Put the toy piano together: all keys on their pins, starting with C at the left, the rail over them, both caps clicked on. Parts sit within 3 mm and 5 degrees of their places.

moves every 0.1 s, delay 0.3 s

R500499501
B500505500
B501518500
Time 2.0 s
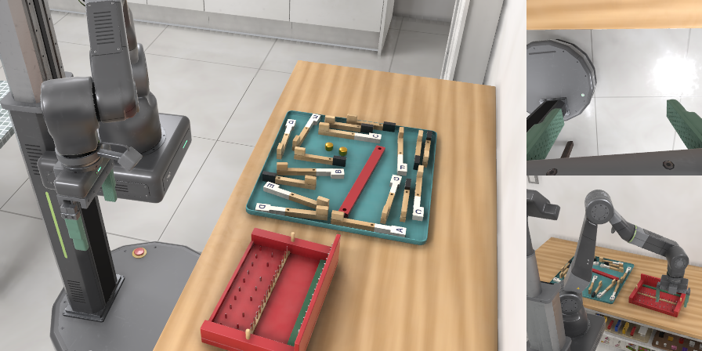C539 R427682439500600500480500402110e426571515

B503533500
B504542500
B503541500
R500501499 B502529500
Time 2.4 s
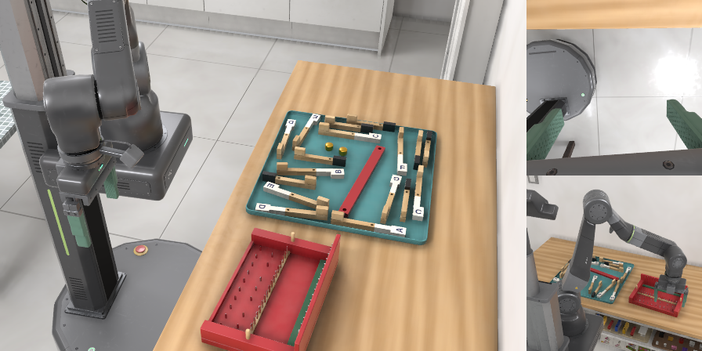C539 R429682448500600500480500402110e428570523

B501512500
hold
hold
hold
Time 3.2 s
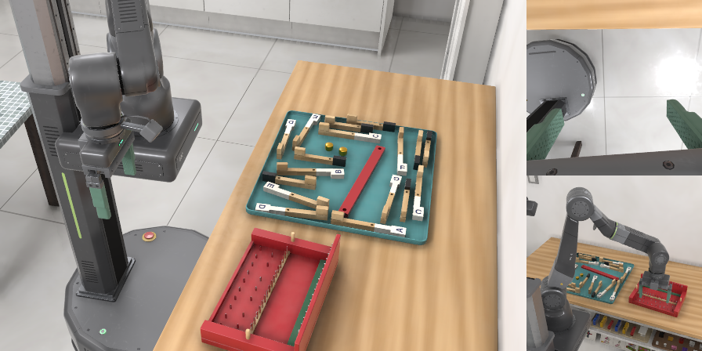C539 R432682458500600500480500402110e431571534

R510499506500497500460
R521499512500494500460
R533499518500492500460
R541500523500490500500
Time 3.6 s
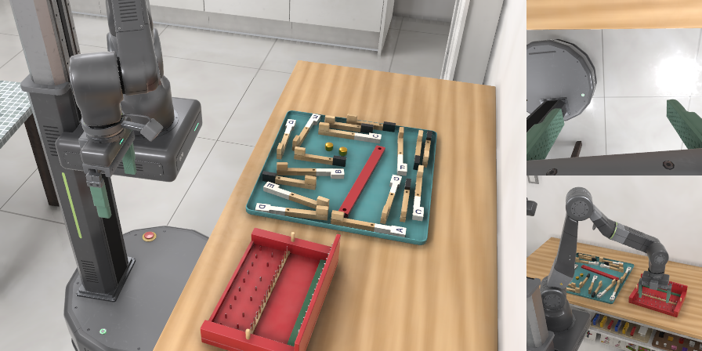C539 R434682458500600500482500402110e432570535

R546500525500488500460
R547500526500487500460
R547501525500488499467
R547503526500488499500
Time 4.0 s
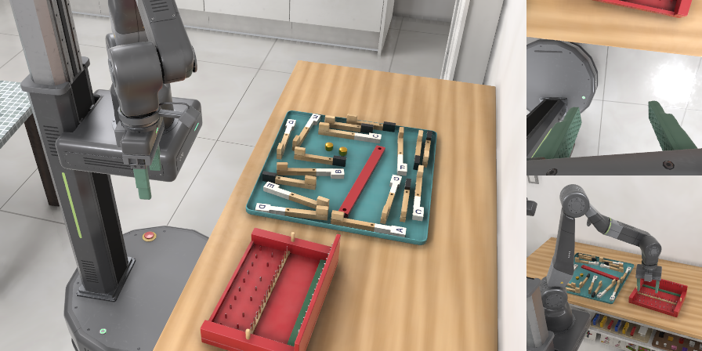C539 R451682468499600500497500400053e436569541

R547506526500487499500
R547508525500487499500
R546510525500488500500
R546511525501488500500
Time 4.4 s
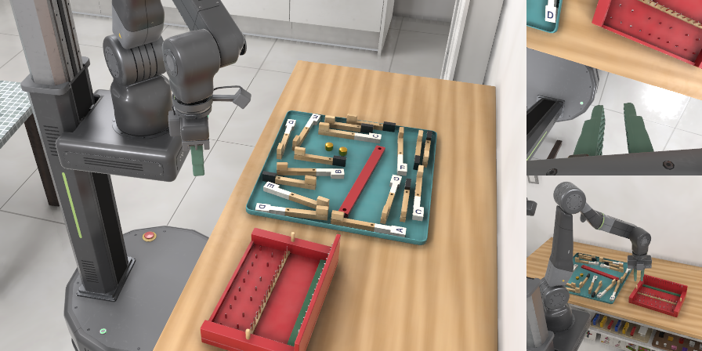C539 R472683478500600500516500401020e441569546

R546512525501487499500
R546514525500487499500
R546515525500488499500
R545515524500488499500
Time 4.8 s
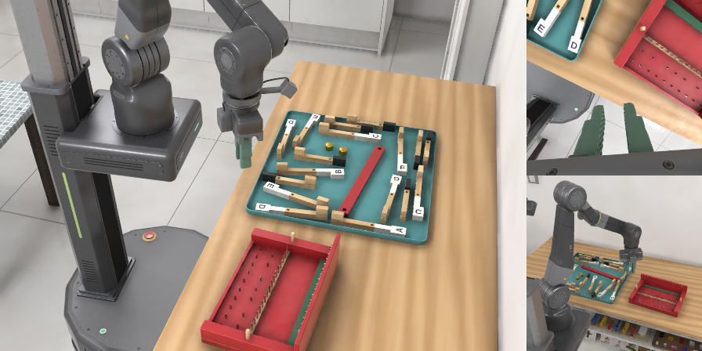C539 R492688489499600500535500406020e450570546

R545516524500487499500
R545517524500487499500
R544517524500488500500
R544516524500488500500
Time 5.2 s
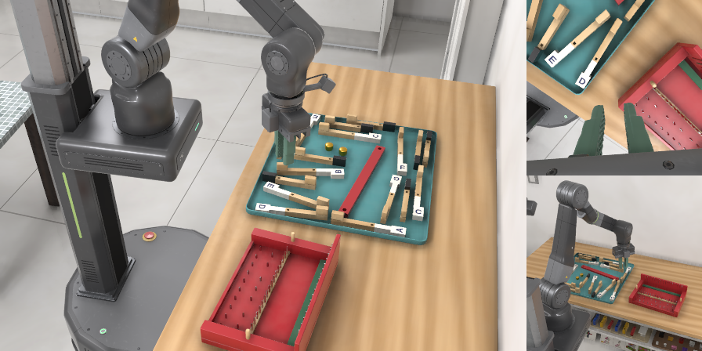C539 R513695500500600500552500415020e463574547

R544516524501488499500
R544516523501488499500
R544516523500487499500
R544515524500487499500
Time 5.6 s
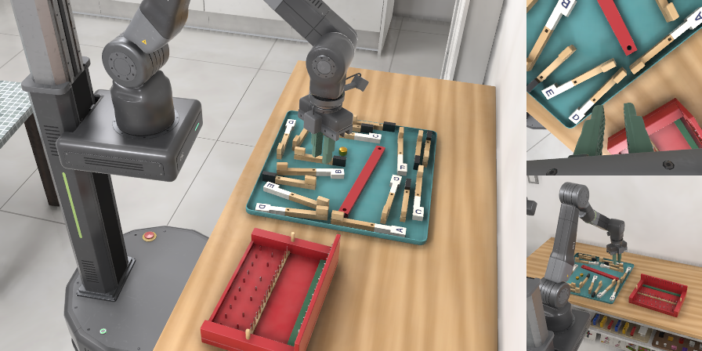C539 R533703510499600500567501426020e477581549

R544514525500488499500
R545514525500488499500
R545513524500487500500
R545511524500487500500
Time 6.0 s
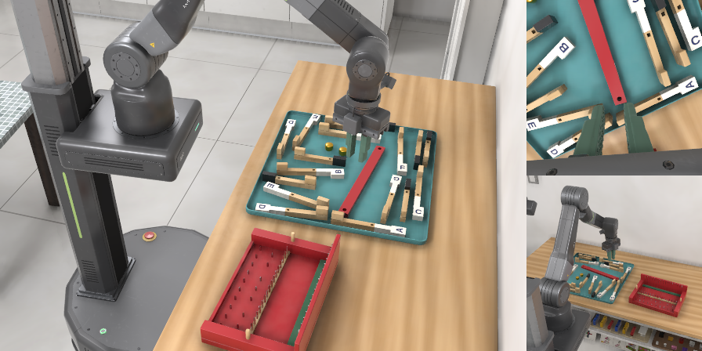C539 R553710521500600500580500440020e491590553

R545509524500488499500
R545508525500488499500
R543506524500488499500
R539504521500489499500
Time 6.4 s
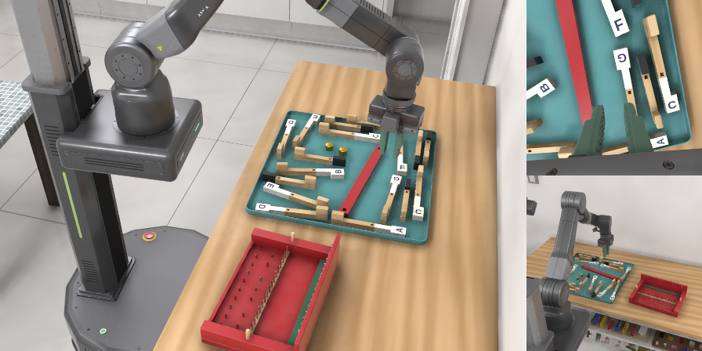C539 R574715531499600500590500457020e504601558

R531501516501492499500
R521500511501495500500
R510499506500497500500
hold
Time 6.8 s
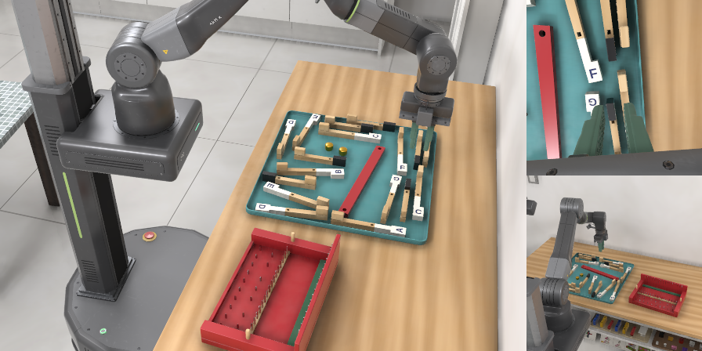C539 R591718541500600500596500472020e513613563

R499498500500500499500
hold
hold
hold
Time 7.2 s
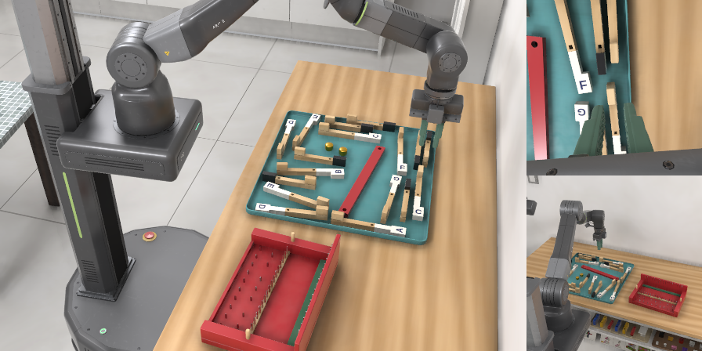C539 R594718542500600500597500475020e515615564

hold
hold
R499499499
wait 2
R498499500
hold
R499501499
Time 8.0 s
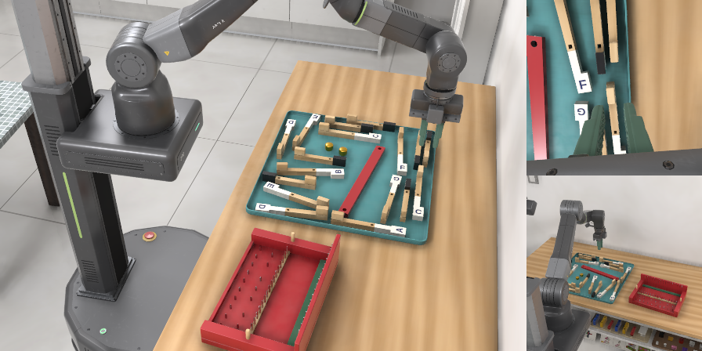C539 R594718542500600500597500475020e515615564

R496512497
R493524495500499500500
R494532496
R497535498
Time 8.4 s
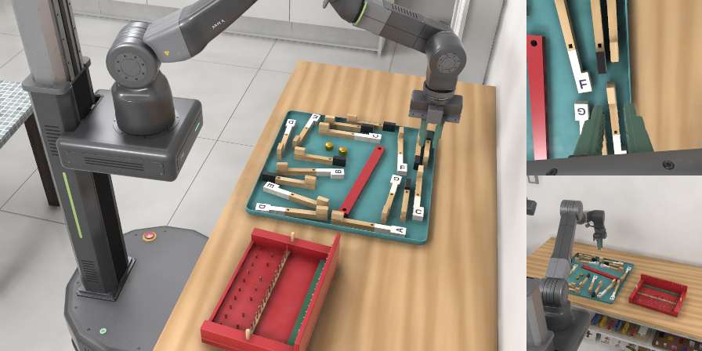C539 R593720542500600500597500475020e515616563

R498529500
R498519500
R499508500
hold
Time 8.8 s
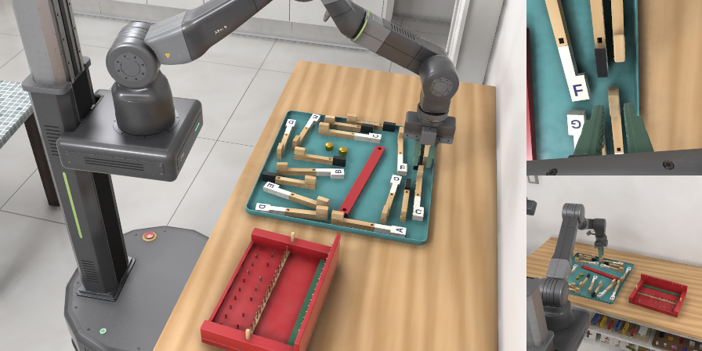C539 R592734540500600500597500476020e519622562

hold
R499499500
R499499500500500500480
hold
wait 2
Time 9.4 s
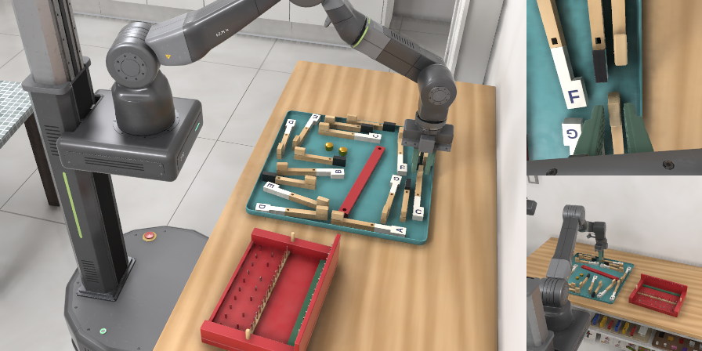C539 R592736540500600500597500476020e519623562

R499497500
R499488500
R499476500
R498467499500504500500
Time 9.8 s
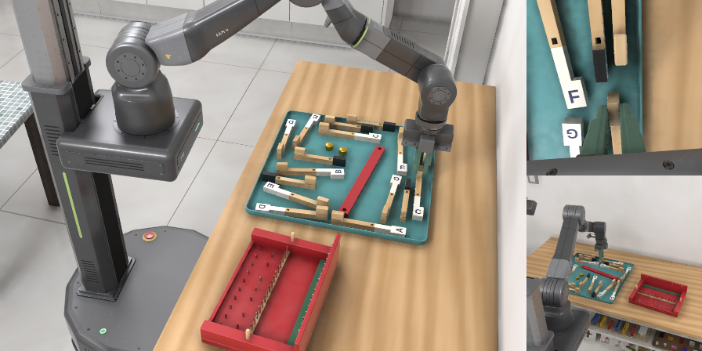C539 R592736540500600500597500476011e519623562

R496462497500509500500
R488461488500515500500
R479463478500521500500
R471473468500524500500
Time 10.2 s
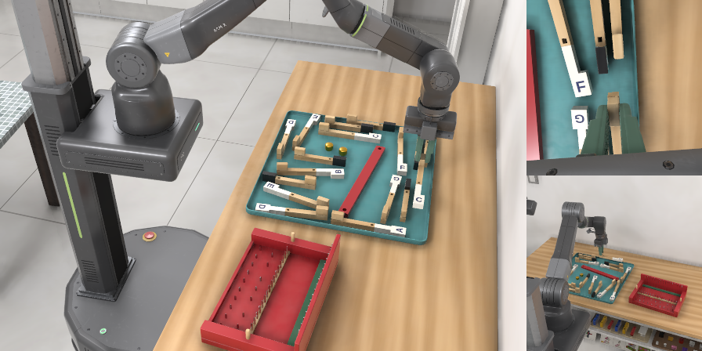C539 R591723540500600500595500469011e515616562

R466485462500525500500
R463493459500525500500
R463497458500525500500
R463499458500525501500
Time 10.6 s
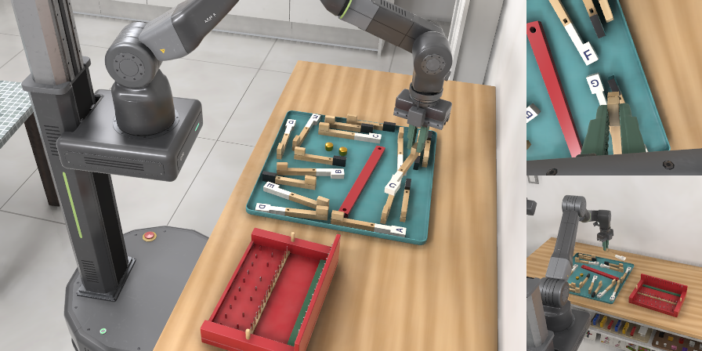C539 R579712527500600500579500438011e506604556

R462500459500525501500
R462500459499525500500
R463500459499525500500
R463501459500525500500
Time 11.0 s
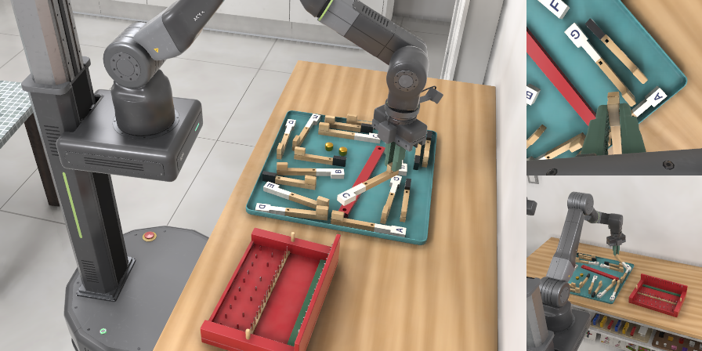C539 R561711506500600500545500411011e498598546

R463503459500525501500
R463504459500525501500
R463504460500524500500
R464503462499523500500
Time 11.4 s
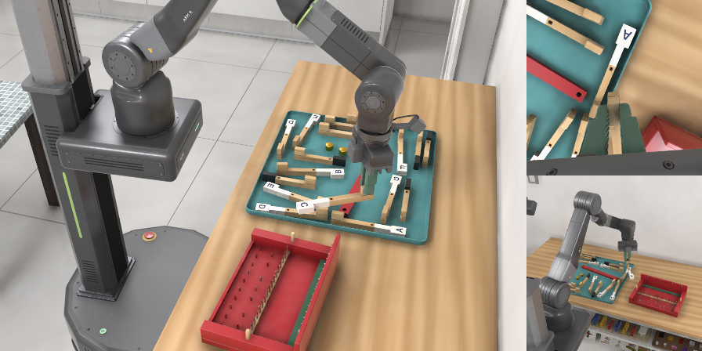C539 R547712490500600500512500401011e491595536

R467502465499522500500
R474501473500517500500
R482500482500512500500
R491499491
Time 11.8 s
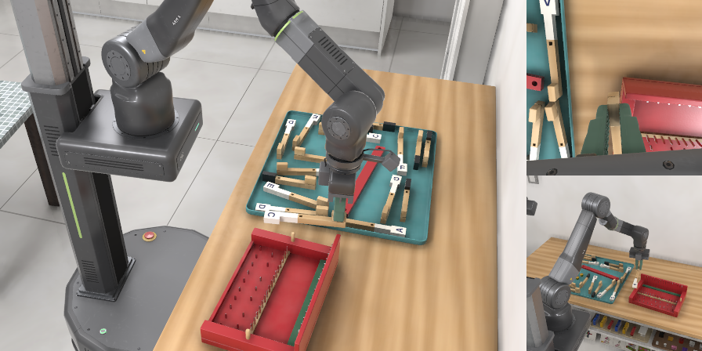C539 R531714472500600500476500403011e485595526

R497499498499502501500
hold
hold
hold
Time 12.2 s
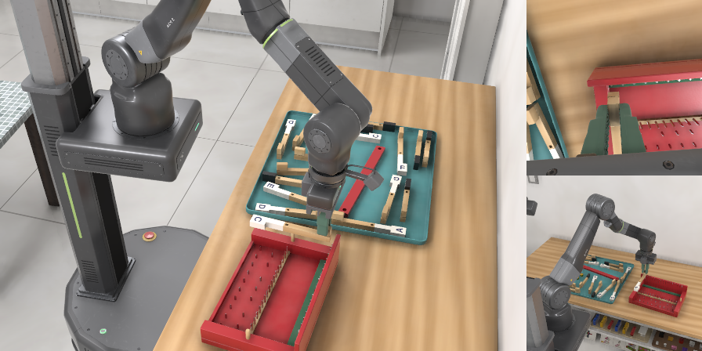C539 R527714467500600500465500406011e483595523

hold
hold
R499499502
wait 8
R500509502500499499500
R501520503
R501523502501499500500
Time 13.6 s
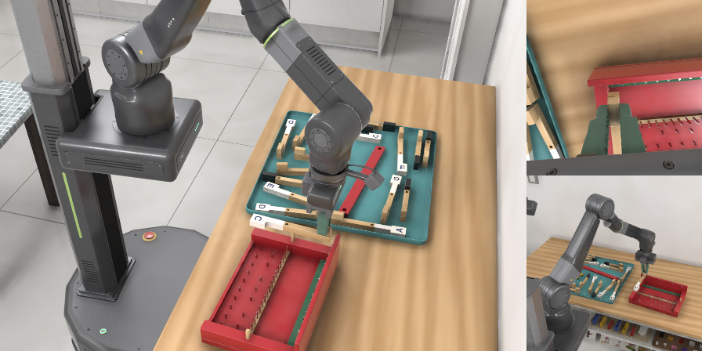C539 R526714467500600500465500406011e483595523

R500518501
R499514501
R499510501
R499509501
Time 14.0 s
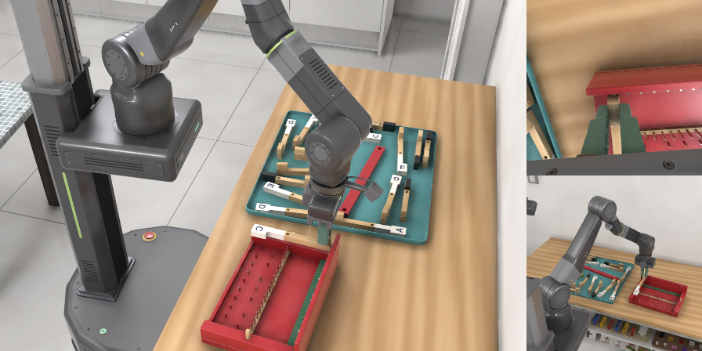C539 R527723468500600501467501406011e486600520

R499508501
R500507501
R500507501
R499507501
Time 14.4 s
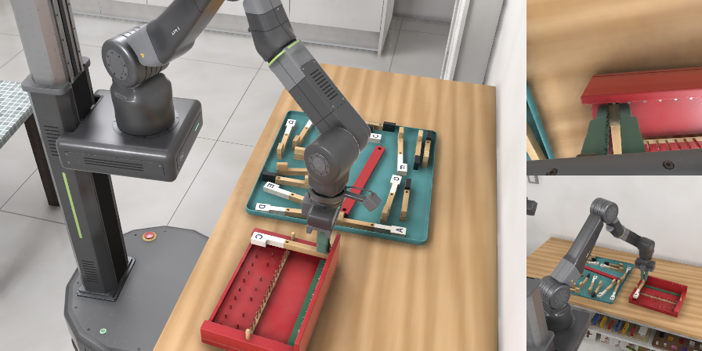C539 R527728468500600501467501406011e488602519

R499505501
R499502501
hold
hold
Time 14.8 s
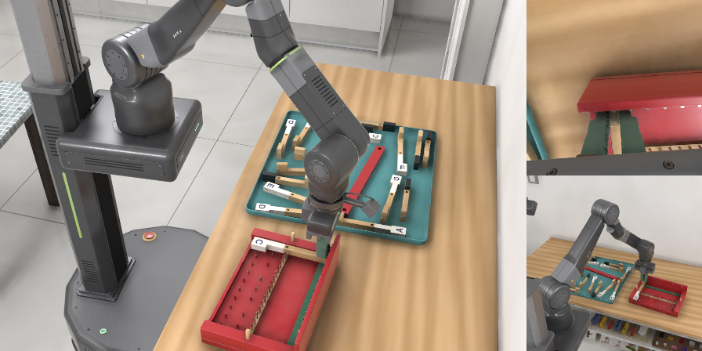C539 R527731468500600501467501406011e489604518

R500499500499501500510
R500499500499501500506
R499499501500500500500
hold
hold
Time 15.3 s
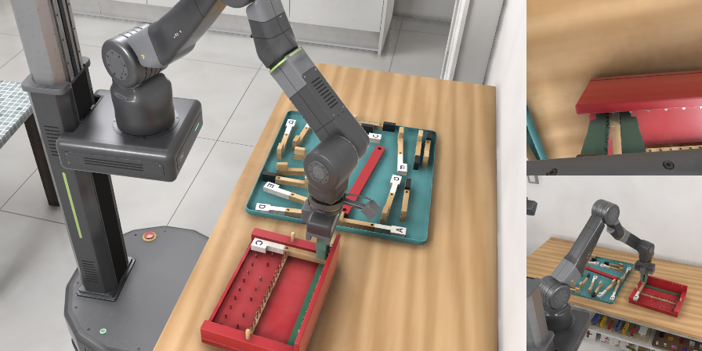C539 R527732468500600500466500406011e489604518

hold
R500497501
R500488501
R499478504500499500500
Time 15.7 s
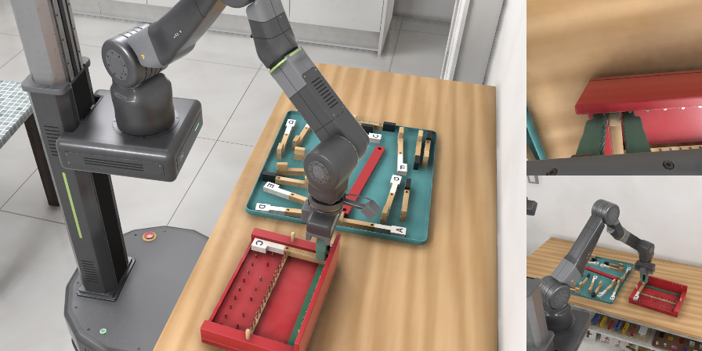C539 R527732468500600500466500406017e489604518

R497470515500498500500
R496468527500496500500
R494476540500495500500
R492489548500495500500
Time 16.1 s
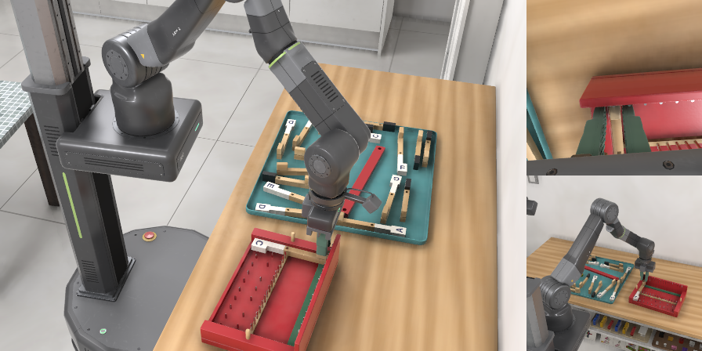C539 R527725469500600500467500406017e486599522

R492505549500495500500
R493517546500494500500
R495526540500495500500
R495528534500496500500
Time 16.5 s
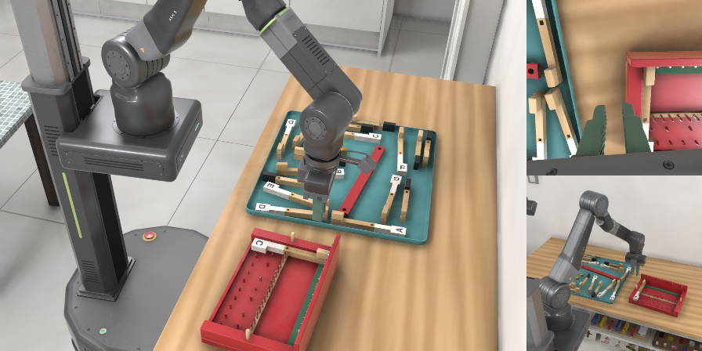C539 R524717487500600500474500403017e482589534

R495521528500496500500
R496511521
R497504511501499500500
hold
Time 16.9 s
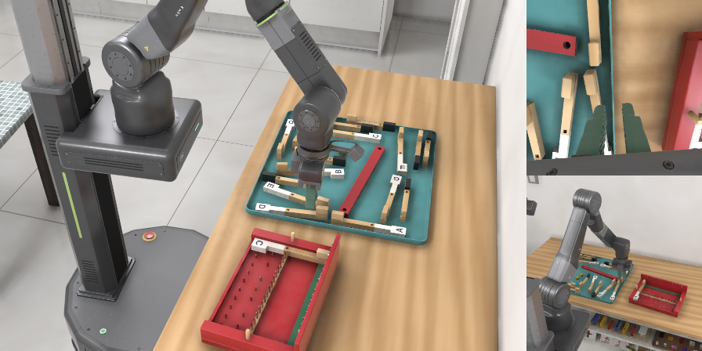C539 R522729503500600500481500402017e488591539

R499499501
hold
hold
hold
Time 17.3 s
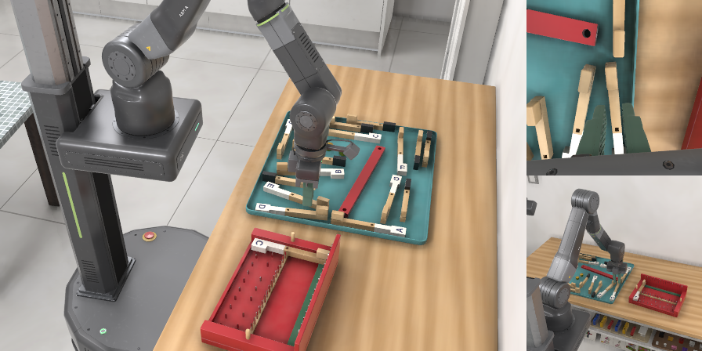C539 R522730507500600500483500401017e489592540

R500512500
R501524501
R500524501
R499517501
R499509500
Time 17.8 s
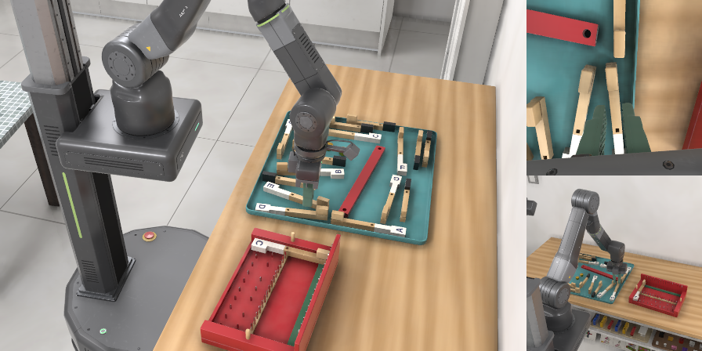C539 R522736507500600500483500401017e492595539

hold
hold
hold
R499499501499500500483
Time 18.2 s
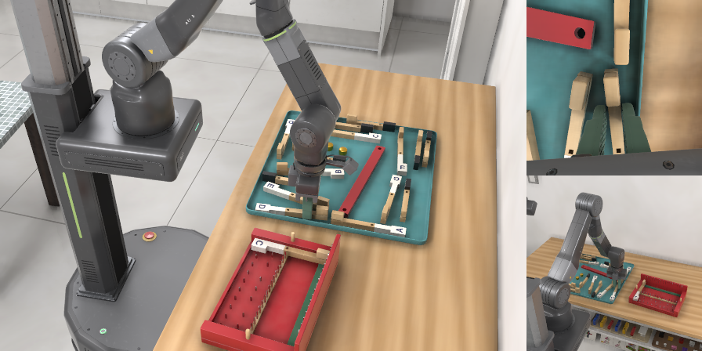C539 R522741507500600500483500401017e495599537

hold
R500499501500500500500
hold
hold
hold
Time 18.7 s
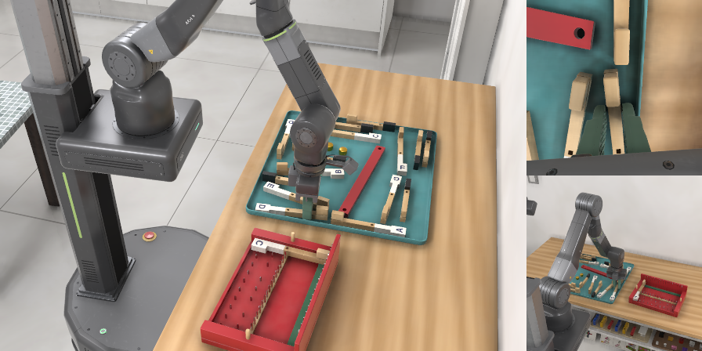C539 R522741507500600500483500401017e495598537

R499494500
R499484500
R499472500
R499462499500501500500
